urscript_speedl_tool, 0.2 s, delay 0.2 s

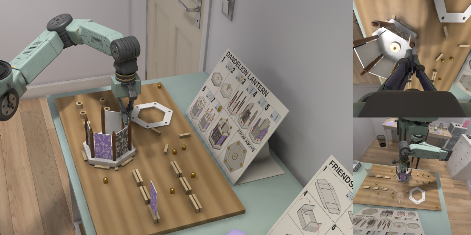R -117 903 1259, 1 100 -1, 93 0 36, 1. Base. Camera 1054, 3 58 81, 100 -5 0

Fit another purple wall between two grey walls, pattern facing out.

speedl(in_tool([0.001, 0.003, 0.003, 0.00, 0.00, 0.00]), a=5)
rq_move(255)
set_base([0.000, 0.000, 0.00])
